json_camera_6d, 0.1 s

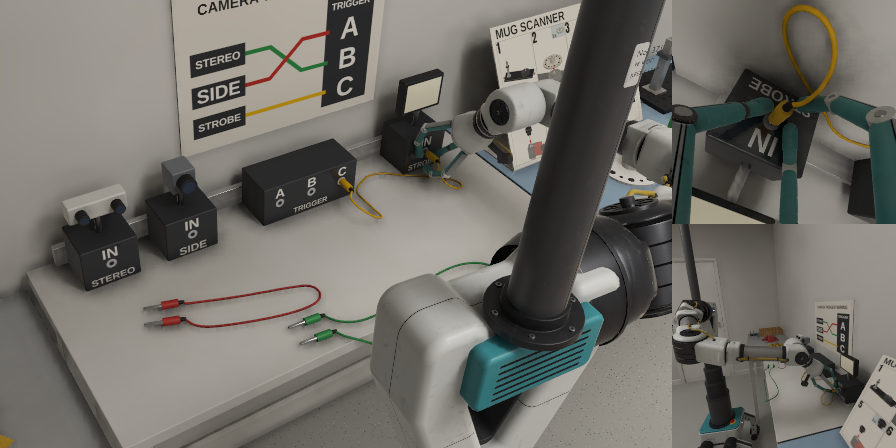R 189 -138 1668, -42 22 88, -82 32 -47, 24, tips 0 -18 200, 17 10 200, -10 13 199. Camera 995, 7 -76 -64
{"arm": {"position": [0.189, -0.138, 1.668], "rotation": [0.384, 0.922, -0.051, -0.824, 0.317, -0.469], "gripper": 0.024, "thumb": [0.000, -0.018, 0.200], "index": [0.017, 0.010, 0.200], "middle": [-0.010, 0.013, 0.199]}}

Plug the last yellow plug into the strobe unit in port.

{"arm": {"position": [0.199, -0.129, 1.652], "rotation": [0.384, 0.922, -0.049, -0.823, 0.317, -0.471], "gripper": 0.028, "thumb": [0.000, -0.019, 0.200], "index": [0.016, 0.010, 0.200], "middle": [-0.023, 0.010, 0.200]}}
